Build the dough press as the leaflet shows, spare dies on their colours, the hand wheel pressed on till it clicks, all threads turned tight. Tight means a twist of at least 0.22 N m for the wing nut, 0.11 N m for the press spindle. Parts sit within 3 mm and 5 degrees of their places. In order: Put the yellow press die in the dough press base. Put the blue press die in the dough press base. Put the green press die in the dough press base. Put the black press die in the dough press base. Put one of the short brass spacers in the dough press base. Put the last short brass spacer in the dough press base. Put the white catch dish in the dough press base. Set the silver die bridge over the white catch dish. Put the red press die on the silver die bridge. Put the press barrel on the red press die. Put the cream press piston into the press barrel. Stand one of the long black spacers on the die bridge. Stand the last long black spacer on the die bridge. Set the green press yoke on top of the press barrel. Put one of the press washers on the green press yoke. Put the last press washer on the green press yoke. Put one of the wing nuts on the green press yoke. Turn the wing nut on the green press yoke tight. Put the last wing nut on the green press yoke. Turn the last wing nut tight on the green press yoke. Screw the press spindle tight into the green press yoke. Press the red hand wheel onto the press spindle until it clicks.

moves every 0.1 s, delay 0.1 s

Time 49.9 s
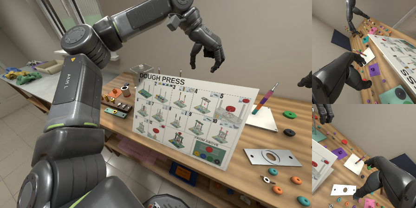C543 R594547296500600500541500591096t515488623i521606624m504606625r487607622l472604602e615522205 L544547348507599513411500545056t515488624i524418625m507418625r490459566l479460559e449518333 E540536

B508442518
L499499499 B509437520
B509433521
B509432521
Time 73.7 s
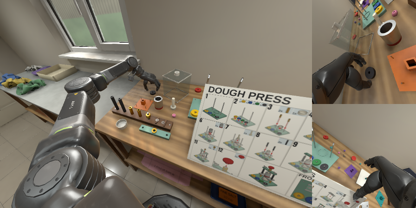C543 R619533298500600500541500591096t515488623i521606624m504606625r487607622l472604602e616520205 L485606404502599517400501508055t515488625i524418625m506418625r490460566l479461559e424555333 E540536

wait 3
L501498498
L502497497
hold
hold
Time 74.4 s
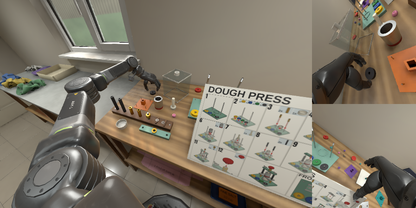C543 R619533298500600500541500591096t515488623i521606624m504606625r487607622l472604602e616520205 L486606403502599517400501508055t515488625i524418625m506418625r490460566l479461559e424555333 E540536

hold
L500506499
L499512499501499501500
L500515499
L500512499
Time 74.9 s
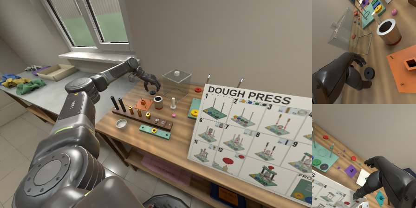C543 R619533298500600500541500591096t515488623i521606624m504606625r487607622l472604602e616520205 L485609403502598517400500508055t515488625i524418625m506418625r490460566l479461559e424556333 E540536

L500507499
hold
hold
Lt500495500i500505500m500505500
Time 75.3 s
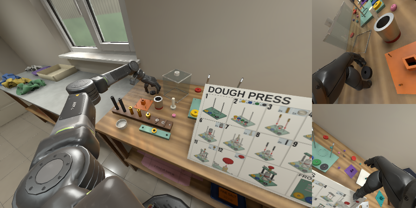C543 R619533298500600500541500591096t515488623i521606624m504606625r487607622l472604602e616520206 L485612404502598518400500507055t515488625i523418625m506418625r490460566l479461559e424557333 E540536

L500500499500499500500
Lt500495500m500505500
Lt500496500i500505500m500505500
L499500499500500501500t500496500i500505500m500505500
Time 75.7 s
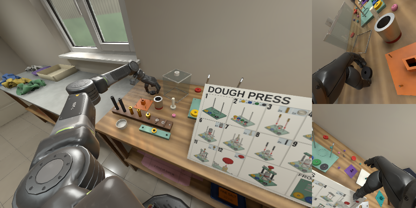C543 R619533298500600500541500591096t515488623i521606624m504606625r487607622l472604602e615520206 L486612404502598518400501506047t515484625i524421625m506423625r490460566l479461559e423558333 E540536

Lt500496500i500505500m500505500
Lt500501500i500505500m501500500
Li500505500m500499500
Li500506500
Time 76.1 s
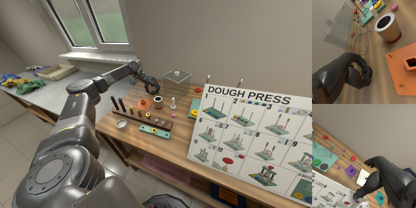C543 R619533298500600500541500591096t515488623i521606624m504606625r487607622l472604602e615520206 L486612404502598518400501506042t515483625i524424626m506426626r490460566l479461559e424558333 E540536

Li500506500
Li500506500
Li500507500
Lt500499500i500502500m500501500
Lt500490499i500505499m500504499r500500499l500500499
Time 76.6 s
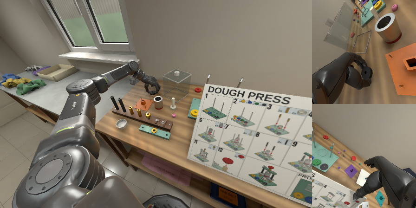C543 R619533298500600500541500591096t515488623i521606624m504606625r487607622l472604602e615520206 L486612404502598518400501506042t515484625i524428626m506426626r490460566l479461559e424558333 E540536

Lt501482497i499508498m500508498r500500497l501500497
Lt501478495i499512497m500509497
Lt502481496m500509497r500500497l501499497
Lt502480496i499514497m500511497r500500497l501499497
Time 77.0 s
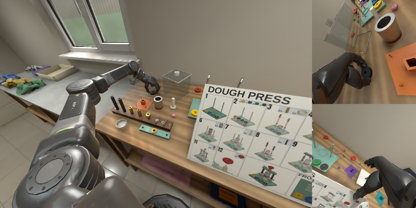C543 R619533298500600500541500591096t515488623i521606624m504606625r487607622l472604602e615520206 L486612404502598518400501506037t515480624i524428626m506428625r490460563l479461557e424557333 E540536

hold
Lr500500497l500500498
hold
Lt501479495i498513497r500499497l500500498
L499499498
L499490498
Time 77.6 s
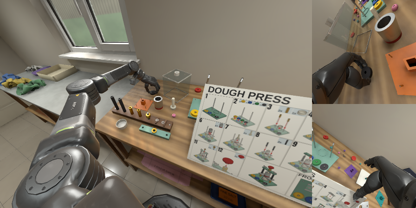C543 R619533298500600500541500591096t515488623i521606624m504606625r487607622l472604602e615520206 L486612404502598518400501506037t515480625i524429626m506428625r490460558l479460553e424557333 E540536

L499477498t502479495r500499499l500499499
L500460499t502485497i499510498m500507498
L501449498r499499499l500499499e502483501
L501444497500501500500r499499499l500499499e504480501
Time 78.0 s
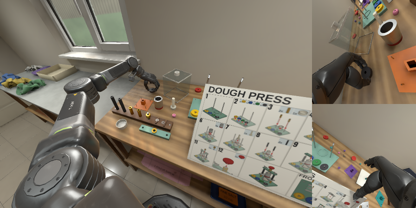C543 R619533298500600500541500591096t515488623i521606624m504606625r487607622l472604602e616520205 L485604403501598517400500506037t515481625i524429626m506428625r490459557l478459552e423555333 E540536

L503443494500502500500
L508445486500504500500
L513453476500506501500
L520468464500509501500
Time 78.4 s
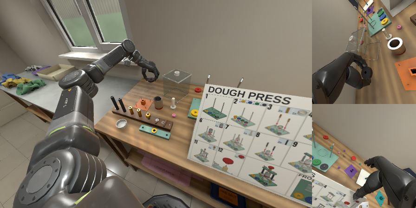C543 R620533298500600500541500591096t515488623i521606624m504606625r487607622l472604602e616520205 L487582401502598518400500509037t516481625i524429626m506428625r490458556l478458551e424548333 E540536

L525484456500512500500
L528498451500513500500e491500496
L528507451499512500500t501483497r500499500
L528511450499513500500t502481496i498511497m500508498
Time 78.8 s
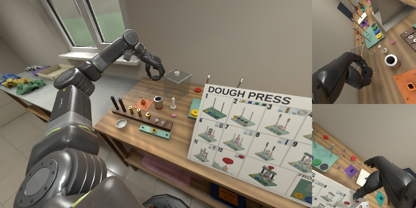C543 R619533298500600500541500591096t515488623i521606624m504606625r487607622l472604602e616520206 L496574386504598518403499524037t516481625i524429626m506428625r490458556l478458551e421546332 E540536

L528512450499513499500t502479495i498512497m500509497
L529513450500513499500t502478495i498513497
L530512452500513500500e506501503
L533512454500513500500t502481496i498511498m500507498e513498506
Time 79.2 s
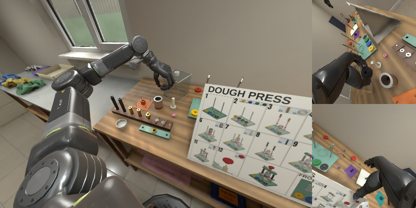C543 R619533298500600500541500591096t515488623i521606624m504606625r487607622l472604602e615520206 L507579366507598516408500540037t516481625i524429626m506429625r490457556l478458551e420548331 E540536

L536512458499513500500t501483497i498510498
L540513461499513500500t501484497m500506499
L544513466499513500500
L547512472500513499500m500506498e541500513
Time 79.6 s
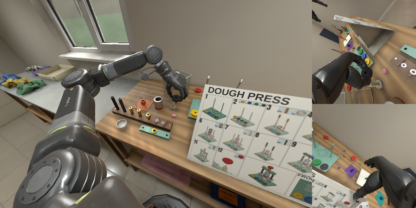C542 R620533298500600500541500591096t515488623i521606624m504606625r487607622l472604602e616520206 L522586349509599514417499557037t516481625i524429626m506429625r490457556l478458551e428548335 E540536

L550512476500513499500e547499512
L551511480500512500500m500507498
L553511481500512500500i499510498m500506498
L554512483500513500500
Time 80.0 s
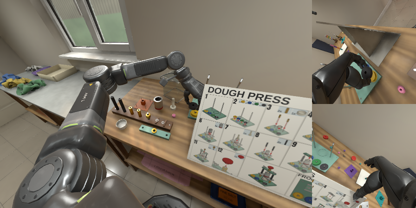C543 R619533298500600500541500591096t515488623i521606624m504606625r487607622l472604602e615520206 L542591339512599512429500570037t516481625i524429626m506429625r490457556l478458551e446548339 E540536

L553511483500513499500t502482496i499511497m500507498e559506499
L552511483500512499500t502483497i499510498e558505494
L552511483501512499500t502481496i498511497m500508498e561506490
L550511484501511499500t502479495i498512497m500509497e560508485
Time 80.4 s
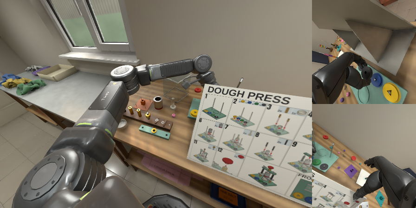C543 R619533298500600500541500591096t515488623i521606624m504606625r487607622l472604602e615520205 L564596332514599509442500582037t516481625i524429626m506429625r490457556l478458551e470551339 E540536

L547512485500511500500t501481496i498511497m500508498e558509480
L535510489500508500500t502479495i498512497
L521511493500505500500t501481496i499511498
L508506498501502499500t502479495i499512497
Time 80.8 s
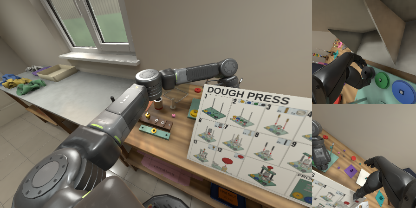C542 R619533298500600500541500591096t515488623i521606624m504606625r487607622l472604602e615520206 L582601327514599507455500589037t516481625i524429626m506429625r490457556l478458551e492554333 E540536

L501502499t501484497i499510498m500506498
hold
hold
hold
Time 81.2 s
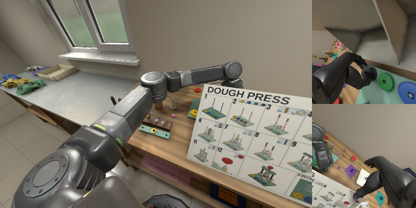C543 R619533298500600500541500591096t515488623i521606624m504606625r487607622l472604602e615520205 L585603326515599508457500590037t516481625i524429626m506428625r490457556l478458551e495555331 E540536

hold
hold
L498499501
hold
hold
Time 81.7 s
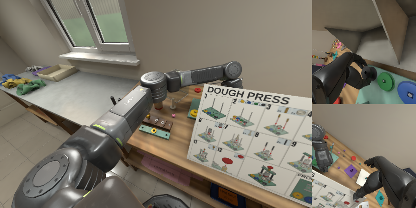C543 R619533298500600500541500591096t515488623i521606624m504606625r487607622l472604602e615520206 L585603326515599508457500590037t516481625i524429626m506428625r490457556l478458551e495555331 E540536

hold
L498499499
L498499500499500499500
L498500500498500498500
L498501500499500498500
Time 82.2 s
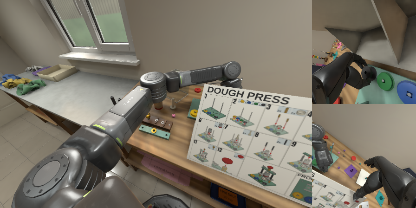C542 R619533298500600500541500591096t515488623i521606624m504606625r487607622l472604602e615520206 L584603327516598507457501590037t516481625i524429626m506428625r490457556l478458551e494555332 E540536

L498502499
L499502499500500499500
L499503499
L499503500
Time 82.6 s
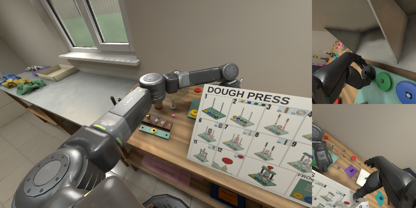C543 R619533298500600500541500591096t515488623i521606624m504606625r487607622l472604602e615520206 L584604326518598506457502590037t516481625i524429626m506428625r490457556l478458551e493557332 E540536

L499504500
L499504500
L499504499
L499504499
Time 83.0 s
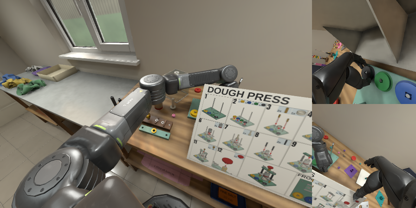C543 R619533298500600500541500591096t515488623i521606624m504606625r487607622l472604602e615520205 L584606327518598506457502590037t516481625i524429626m506428625r490457556l478458551e493558332 E540536

L499504499
hold
hold
hold
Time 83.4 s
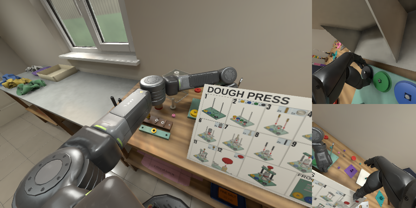C543 R619533298500600500541500591096t515488623i521606624m504606625r487607622l472604602e615520206 L584608326518598506457502590037t516481625i524429626m506428625r490457556l478458551e493559332 E540536

L499500500t501492499i499505499m500503499
Lt500499500i500501500m500501500
Lt500501500i500499500m500499500
Lt500501500i500498500m500498500
Lt500502500i500497500m500497500
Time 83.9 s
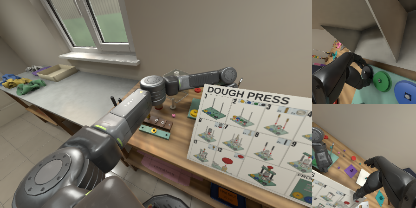C542 R619533298500600500541500591096t515488623i521606624m504606625r487607622l472604602e615520206 L584608327518598506457502590040t516483625i525428626m506427625r490457556l478458551e493559332 E540536

Lt500502500i500497500m500497500
Lt500507500i500489500m500492500r500502503l500501503
L498498499t500505500i499487500r500503504
L497491500t500503500i499489499r500502506l501502506
L495482502i499498500l500501504
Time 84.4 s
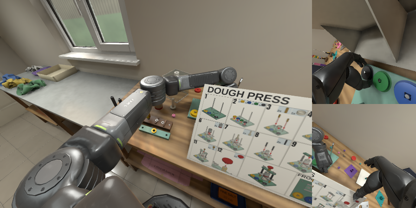C543 R619533298500600500541500591096t515488623i521606624m504606625r487607622l472604602e615520206 L584608326518598506457502590055t515488625i524418626m507419626r490459559l478459553e493559332 E540536

L489471508i500503500l500500503
L482466514r500500502l500500502e488481506
L478460518r500500502
L477459518r500500502
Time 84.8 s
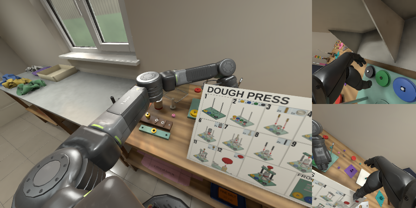C543 R619533298500600500541500591096t515488623i521606624m504606625r487607622l472604602e615520206 L580599330518598506457502590056t515489625i524417626m507418625r490460563l478460557e490554334 E540536

L477461517r500500502l501500501
L479464516
L483472513
L488480509l500501501
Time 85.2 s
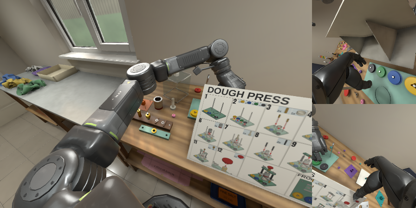C542 R619533298500600500541500591096t515488623i521606624m504606625r487607622l472604602e615520205 L572583337518598506457502590056t515489625i524418626m507418625r490460566l479460559e483547336 E540536

L494489504
L497495501
Le502496500
hold
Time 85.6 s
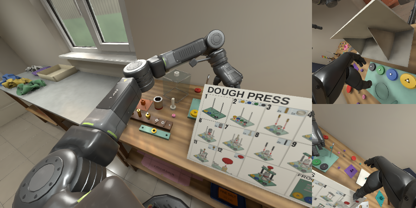C542 R619533298500600500541500591096t515488623i521606624m504606625r487607622l472604602e615520206 L569578339518598506457502590056t515489625i524418626m507418625r490460566l478461560e482545336 E540536

hold
hold
hold
hold
